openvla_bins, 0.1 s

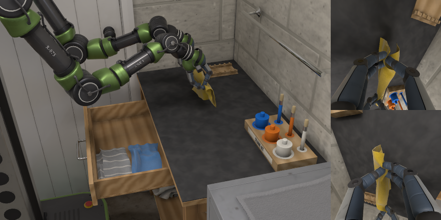R 144 -98 1510, 33 77 55, -90 43 -6, 0, tips 0 -10 143, 12 2 145, -12 1 146. L 111 -182 1646, 33 77 55, 89 -45 9, 0, tips 0 7 146, 12 -5 147, -12 -5 147. Base. Camera 1649, -5 -85 -53

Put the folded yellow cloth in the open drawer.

123 133 130 128 128 128 0 128 128 128 128 128 128 128 128 128 123 133 130 128 128 128 0 128 128 128 128 128 128 128 128 128 128 128 128
